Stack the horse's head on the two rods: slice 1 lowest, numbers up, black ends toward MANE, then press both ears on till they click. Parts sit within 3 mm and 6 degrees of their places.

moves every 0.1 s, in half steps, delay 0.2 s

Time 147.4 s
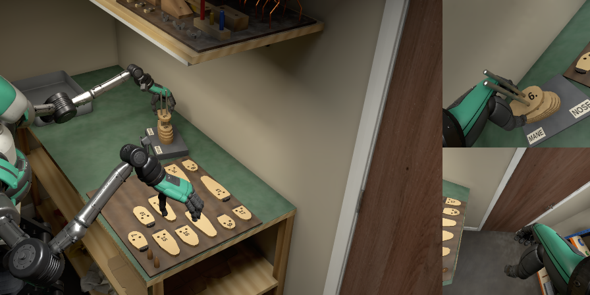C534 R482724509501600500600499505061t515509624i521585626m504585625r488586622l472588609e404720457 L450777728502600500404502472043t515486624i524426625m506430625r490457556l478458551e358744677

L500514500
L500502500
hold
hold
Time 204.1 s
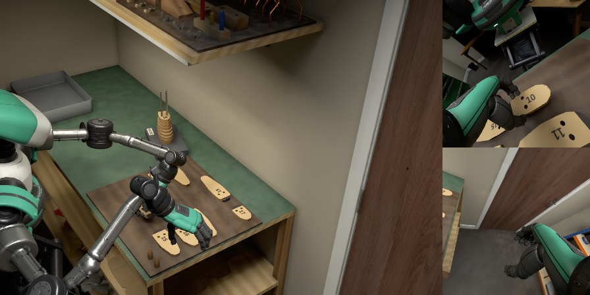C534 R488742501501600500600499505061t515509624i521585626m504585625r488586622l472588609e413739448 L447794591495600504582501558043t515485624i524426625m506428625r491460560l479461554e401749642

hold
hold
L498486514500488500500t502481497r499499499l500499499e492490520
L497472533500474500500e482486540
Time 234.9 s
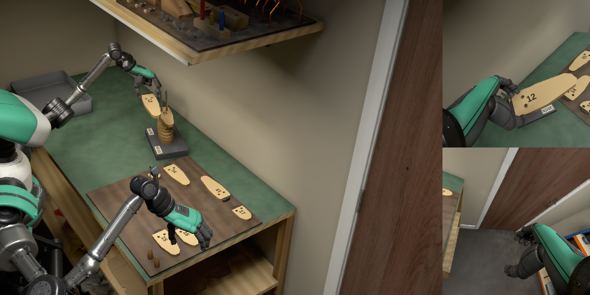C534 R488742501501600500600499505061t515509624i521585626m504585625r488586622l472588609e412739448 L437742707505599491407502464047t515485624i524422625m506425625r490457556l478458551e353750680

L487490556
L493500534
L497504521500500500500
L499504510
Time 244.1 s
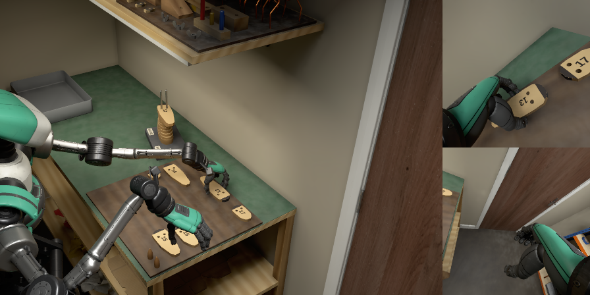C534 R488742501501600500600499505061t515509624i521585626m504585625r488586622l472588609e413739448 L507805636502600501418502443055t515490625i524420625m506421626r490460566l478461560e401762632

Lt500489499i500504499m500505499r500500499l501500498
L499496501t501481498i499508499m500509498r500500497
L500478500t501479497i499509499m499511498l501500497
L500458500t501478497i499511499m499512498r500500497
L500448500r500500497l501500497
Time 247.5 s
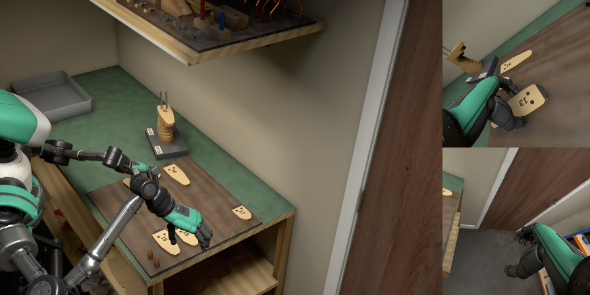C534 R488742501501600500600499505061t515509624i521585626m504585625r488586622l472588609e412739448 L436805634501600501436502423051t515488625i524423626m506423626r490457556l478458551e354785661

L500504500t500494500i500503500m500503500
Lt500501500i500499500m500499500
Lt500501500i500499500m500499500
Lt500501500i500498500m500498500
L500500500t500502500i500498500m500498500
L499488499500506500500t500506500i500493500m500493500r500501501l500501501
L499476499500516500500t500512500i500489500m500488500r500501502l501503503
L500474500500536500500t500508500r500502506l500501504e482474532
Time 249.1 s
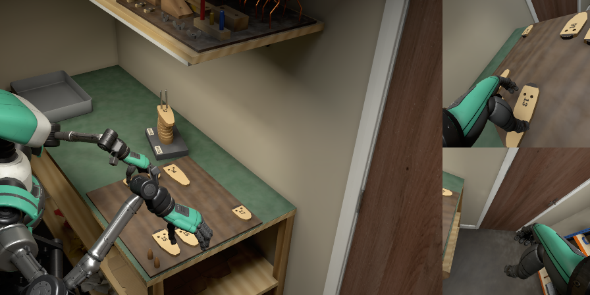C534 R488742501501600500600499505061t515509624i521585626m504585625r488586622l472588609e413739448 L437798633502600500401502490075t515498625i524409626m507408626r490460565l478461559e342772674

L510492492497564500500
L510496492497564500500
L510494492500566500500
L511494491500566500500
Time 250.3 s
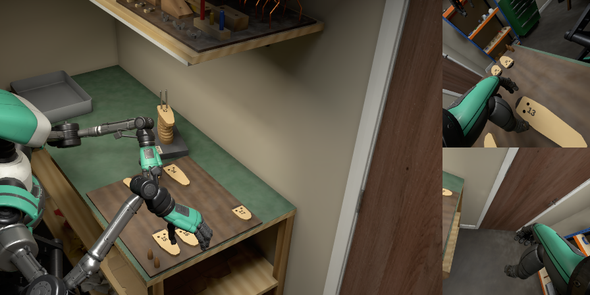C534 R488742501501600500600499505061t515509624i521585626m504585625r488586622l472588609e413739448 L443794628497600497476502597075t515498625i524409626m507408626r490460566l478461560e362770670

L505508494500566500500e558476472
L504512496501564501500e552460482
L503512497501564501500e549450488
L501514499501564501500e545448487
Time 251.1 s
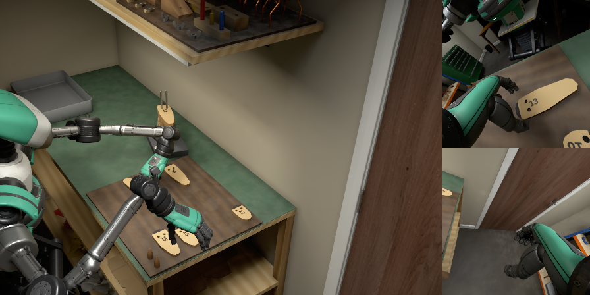C534 R488742501501600500600499505061t515509624i521585626m504585625r488586622l472588609e413739448 L445798626495600502562502579075t515498625i524409626m507408626r490460566l478461560e385757661

hold
L500500500
hold
hold
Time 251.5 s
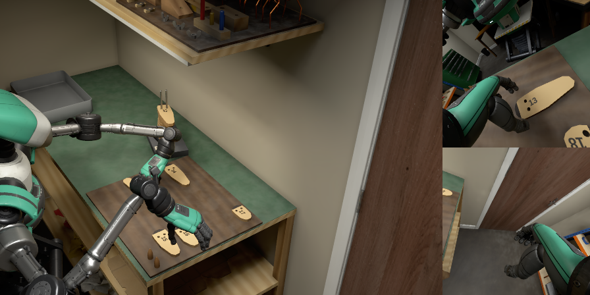C534 R488742501501600500600499505061t515509624i521585626m504585625r488586622l472588609e412739448 L445798626495600502564502577075t515498625i524409626m507408626r490460566l478461560e386754661

hold
L497504503t500499500i500501500m500502500
L497512506t500496500i500503500m500504500
L499520507m500505500
L499524504t500496500i500504500m500505500
L499524501t500497500i500504500m500505500
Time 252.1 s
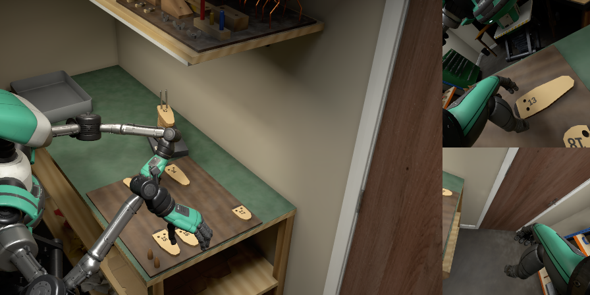C534 R488742501501600500600499505061t515509624i521585626m504585625r488586622l472588609e412739448 L444799627495600502564502577072t515497625i524410626m507410626r490460566l478461560e386755661

L500522500t500497500i500504500m500505500
L500514500t500497500i500504500m500505500
L500508500t500496500i500504500m500506500
Li500504500m500506500
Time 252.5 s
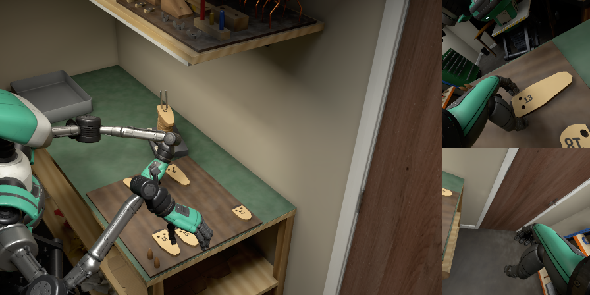C534 R488742501501600500600499505061t515509624i521585626m504585625r488586622l472588609e412739448 L444804627495600502564502577062t515493625i524415626m506416626r490460566l478461560e386756660

Lt500496500i500505500m500506500
Lt500496500i500505500m500506500
Lt500501500i500505500m500501500
Lt500497500i500501500m500503499
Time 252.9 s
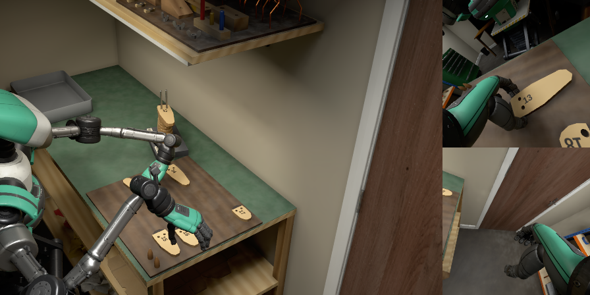C534 R488742501501600500600499505061t515509624i521585626m504585625r488586622l472588609e412739448 L444805627495600502564502577053t515489625i524420626m506423626r490460566l478461560e386757660

L500496500t501488499i500504499m500506498r500500498l501499498
L499478499t501479497i499507498m500509497r500500497e499486507
L499458499t501478497i499509499m499510497r500500497l501500497e499478510
L500448500t501477497i499511499m499512497r500500497l501500497e502470510
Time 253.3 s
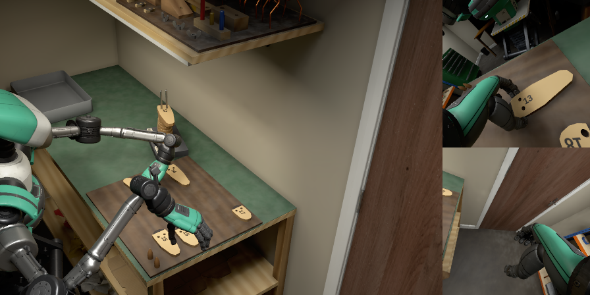C534 R488742501501600500600499505061t515509624i521585626m504585625r488586622l472588609e412739448 L444805627495600502564502577051t515490625i524423626m506425626r490460565l479461559e386757660

L500452500r500500497e502468507
L500468500r500500497l500500498
L499488501500500500500r500500497l500500498
hold
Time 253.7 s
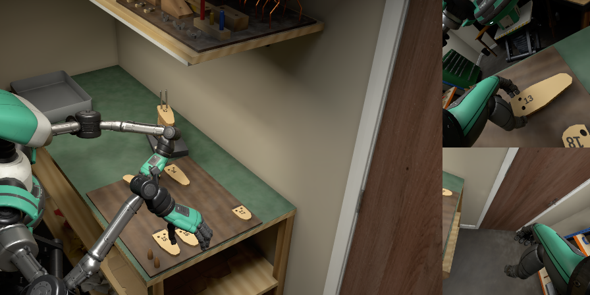C534 R488742501501600500600499505061t515509624i521585626m504585625r488586622l472588609e413739448 L444796627495600502564502577049t515488625i523423626m506425625r490460561l479460555e386751662

L500500500r500499497l500499498
hold
hold
Lr500499499l500499499
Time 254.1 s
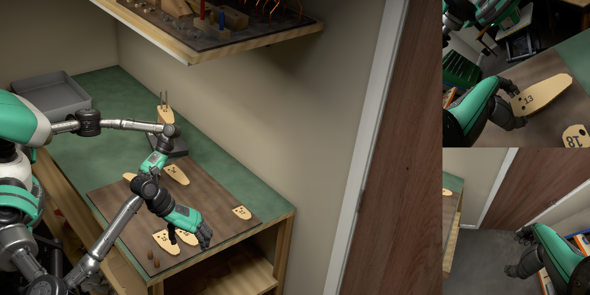C534 R488742501501600500600499505061t515509624i521585626m504585625r488586622l472588609e413739448 L444794627495600502564502577049t515488625i523423626m506425625r490459558l479460553e386750662

hold
L500500500
Lr499499499l500499499
hold
L500498500
L499490507500492500500
L498476520500480500500
L493462540500464500500
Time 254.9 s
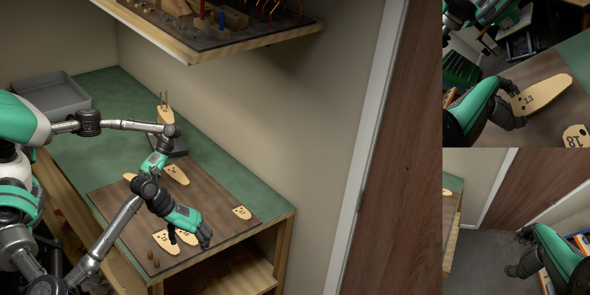C534 R488742501501600500600499505061t515509624i521585626m504585625r488586622l472588609e413739448 L445794627495600502563502577049t515488625i523423626m506425625r490458556l478458551e386750662

L490454561500450500500
L488450576500442500500
L487448583499438501500e437476548
L487448586499436501500e435474544
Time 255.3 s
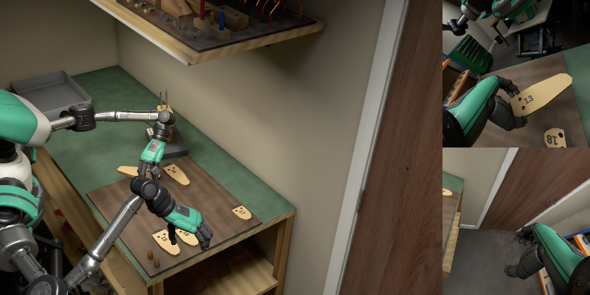C534 R488742501501600500600499505061t515509624i521585626m504585625r488586622l472588609e413739448 L443787637495600501539501592049t515488625i523423626m506425625r490458556l478458551e380748668

L487448586500436503500e437476537
L488450584501436501500e436478531
L488450584500436500500
L487450586500436500500
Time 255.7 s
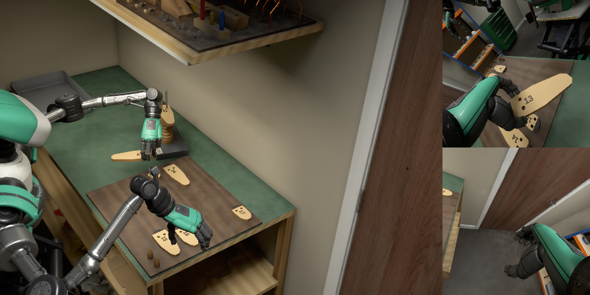C534 R488742501501600500600499505061t515509624i521585626m504585625r488586622l472588609e413739448 L440776654494600498494502600049t515488625i523423626m506425625r490458556l478458551e366744677

L487450586499436501500
L487450586499436501500
L488450584500436500500
L490450585500436500500
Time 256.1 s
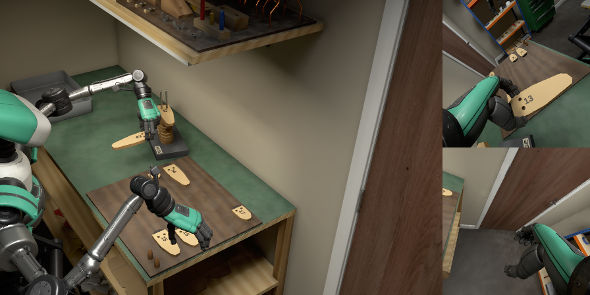C534 R488742501501600500600499505061t515509624i521585626m504585625r488586622l472588609e413739448 L438766672495600495449502586049t515488625i523423626m506425625r490458556l478458551e354740682

L490450585500436500500
L488450587500436500500
L490450585500436500500
L493450585499436501500
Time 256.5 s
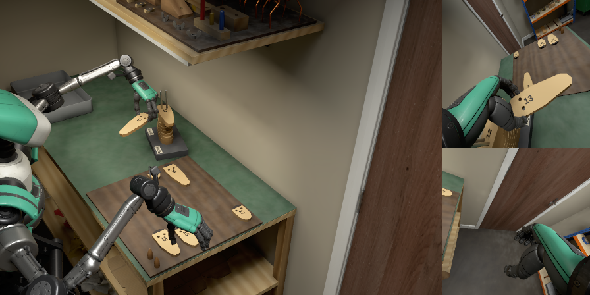C534 R488742501501600500600499505061t515509624i521585626m504585625r488586622l472588609e413739448 L435756690497600493416502554049t515488625i523423626m506425625r490458556l478458551e345736683

L492452585499436501500
L494454584500438500500e497482500
L494456584500438500500e504482498
L495462577500446500500e513484498
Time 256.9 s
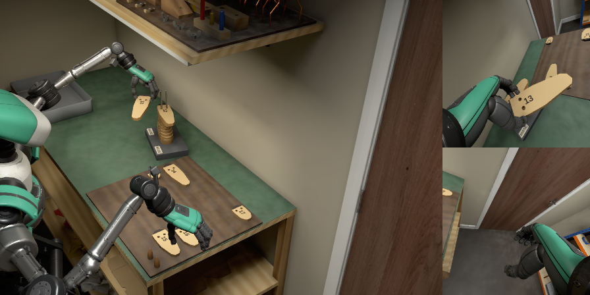C534 R488742501501600500600499505061t515509624i521585626m504585625r488586622l472588609e413739448 L433745708500600491401501510049t515488625i523423626m506425625r490458556l478458551e342734684

L497474560500458500500
L499486543500470500500
L500498527500480500500
L501502514503488500500
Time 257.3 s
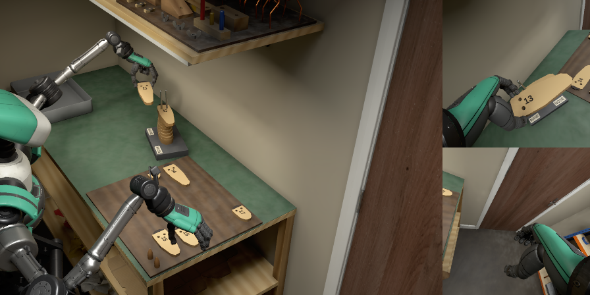C534 R488742501501600500600499505061t515509624i521585626m504585625r488586622l472588609e413739448 L432739723504600491403502475049t515488625i523423626m506425625r490458556l478458551e344730683

hold
hold
L499500499
Lt500477497i499510498m500511498r500499500
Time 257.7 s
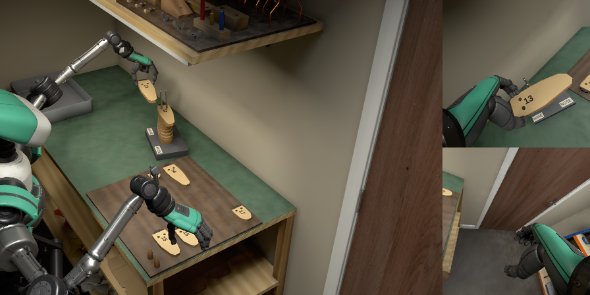C534 R488742501501600500600499505061t515509624i521585626m504585625r488586622l472588609e413739448 L432739726505600492406502467049t515488625i523423626m506425625r490458556l478458551e344730683

hold
hold
L518500498
L539502495497502500500
L556504495497504500500
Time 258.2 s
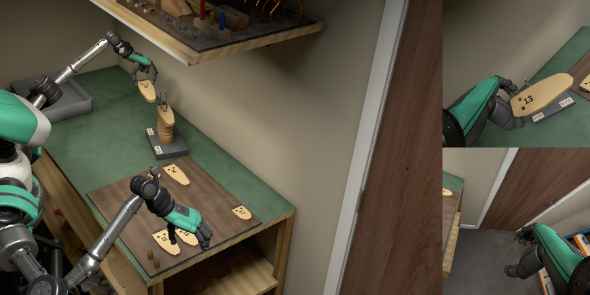C534 R488742501501600500600499505061t515509624i521585626m504585625r488586622l472588609e413739448 L432739726505600492405502467049t513488625i523423625m506425626r490457556l478458551e344730683

L562504494500504500500t503478496m500511497
L562502494501504499500
L556502495
L538506497500502500500
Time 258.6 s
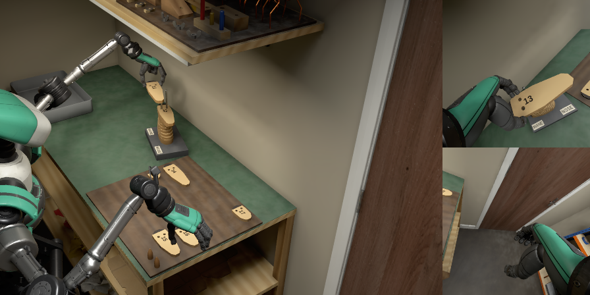C534 R488742501501600500600499505061t515509624i521585626m504585625r488586622l472588609e413739448 L443740725504599491405501469049t513488625i523423625m506425626r490457556l478458551e355729681

L520512499
L507516501
L501516499
hold
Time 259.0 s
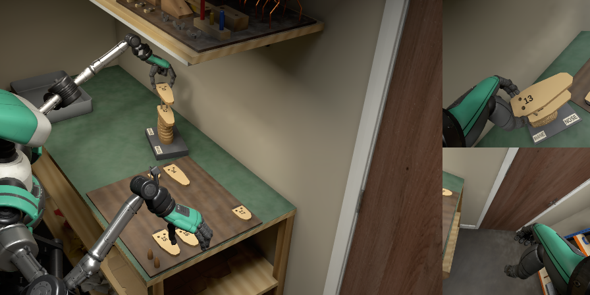C534 R488742501501600500600499505061t515509624i521585626m504585625r488586622l472588609e413739448 L451742724504600491404501471049t515488624i523423625m507425626r490457556l478458551e363727678

L500502500
hold
hold
hold
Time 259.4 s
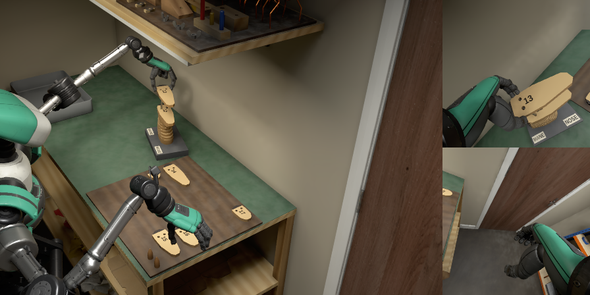C534 R488742501501600500600499505061t515509624i521585626m504585625r488586622l472588609e413739448 L451744724504600491404501471049t515488624i523423625m507425626r490457556l478458551e363728679

L499502499t502478497m499512496
L499514499
L499532501
L499552501
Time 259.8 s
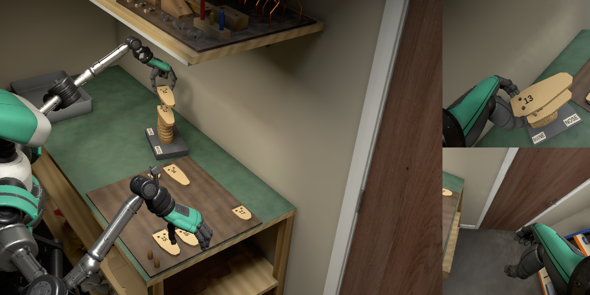C534 R488742501501600500600499505061t515509624i521585626m504585625r488586622l472588609e413739448 L452744724504600491404502471049t515488624i523423625m506425626r490457556l478458551e363728679

L500566500
L500562500
L500552500
L499538499
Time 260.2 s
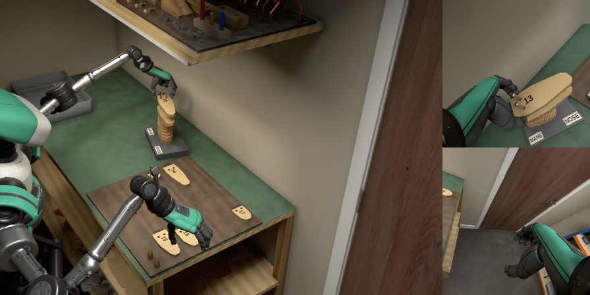C534 R488742501501600500600499505061t515509624i521585626m504585625r488586622l472588609e413739448 L452756724504600491404501471049t515488624i523423625m506426625r490457556l478458551e359733680

L499530499
hold
L500504500
hold
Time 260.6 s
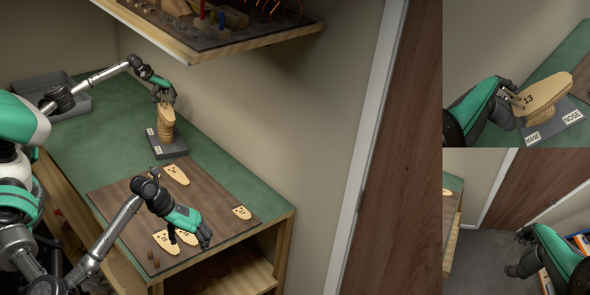C534 R488742501501600500600499505061t515509624i521585626m504585625r488586622l472588609e413739448 L451764724504600491404501471049t515488624i523424625m506426625r490457556l478458551e357737681

hold
L500502500t500489499i500505499m500506498
Lt501500500i500501500m500501500
Lt500501500i500499500m500499500
Lt500501500i500498500m500498500
Lt500501500i500498500m500498500
L499498501t500502500i500497500m500497500
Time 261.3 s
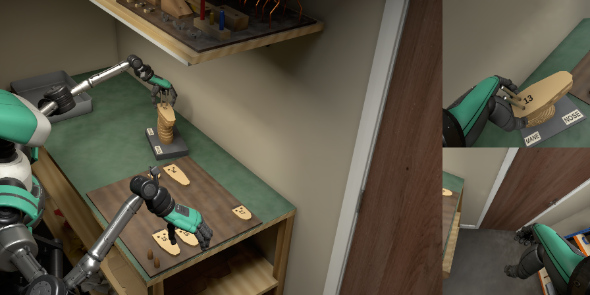C534 R488742501501600500600499505061t515509624i521585626m504585625r488586622l472588609e413739448 L452764724504600491404501471053t515491624i523422625m506424626r490457556l478458551e357737681

L497480503t500507500i500491500m500489500r500501504l501502502
L499460499t500508500i500489500m500486500l500501502
L503446473503496500500t500505500r500502507l500501504
L507444444503492500500t500501500r500500504l500501503
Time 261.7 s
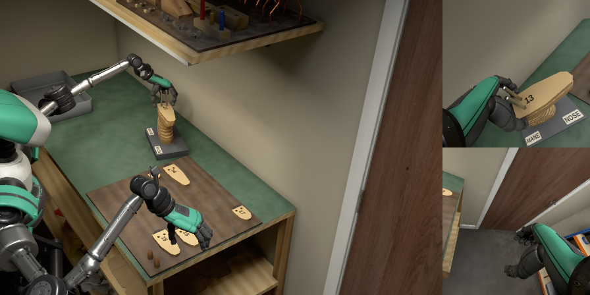C534 R488742501501600500600499505061t515509624i521585626m504585625r488586622l472588609e413739448 L451762725504600491404502471065t515495624i523415625m506416626r490458558l478459552e357737681

L505450415503490500500r500499503l501502505
L498462398501490501500t500499500r500500502l501501504
L485484392501490501500l501501503
L473504394501490501500e450496511
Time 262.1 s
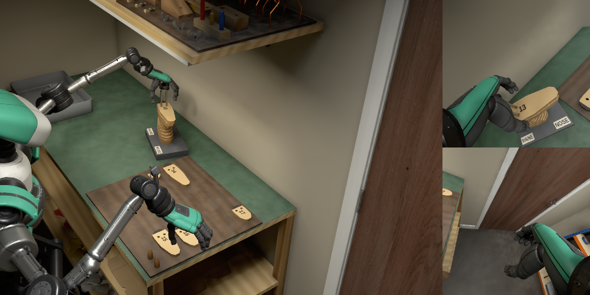C534 R488742501501600500600499505061t515509624i521585626m504585625r488586622l472588609e413739448 L453751712505600493406502466074t515498624i523410625m506409626r490458563l478461557e354735682

L459526400501490501500r500501501l500500501
L453540406501492501500
L455556413500492503500r500501501
L467568418500490503500
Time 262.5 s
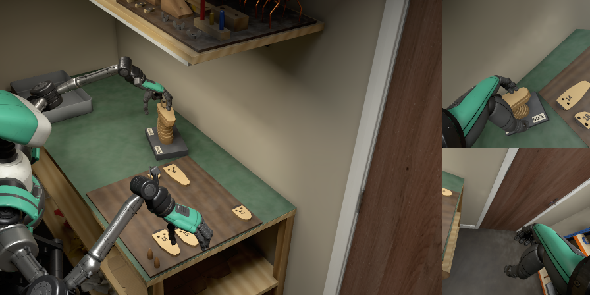C534 R488742501501600500600499505061t515509624i521585626m504585625r488586622l472588609e413739448 L447753690505600496409503459074t515498624i523410625m506409626r490459565l479461559e344735684

L491580427500490503500r500500501
L516588436501490501500
L543590453501490501500
L562588470503490503500
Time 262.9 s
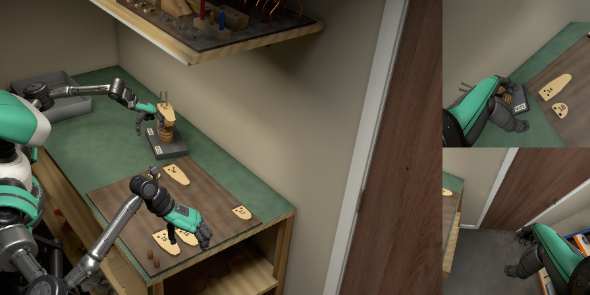C534 R488742501501600500600499505061t515509624i521585626m504585625r488586622l472588609e413739448 L442768674504600498412502452074t515498624i523410625m506409626r490460566l478461559e336736684

L572582487503490503500
L571578497501492501500
L555564502501492501500
L537552504e536514487
